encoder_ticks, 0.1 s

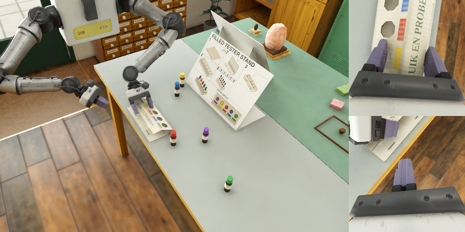R joints 62 52 -78 118 38 -34 -143, 542 -124 86, 62 62 -48, 70 -71 0, 0. L joints 92 17 -114 96 -141 67 101, 617 33 46, 71 1 -70, 1 -100 0, 68. Torso joints 302. Base. Camera 1516 -334 986, -60 36 -72, 50 86 1
2750,2640,1166,3391,2484,1666,422,0,3090,2244,752,3144,448,2806,3192,68,302,0,0,2048

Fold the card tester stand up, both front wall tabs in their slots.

2727,2562,1164,3325,2435,1661,436,0,3091,2255,751,3153,443,2803,3191,68,302,0,0,2048
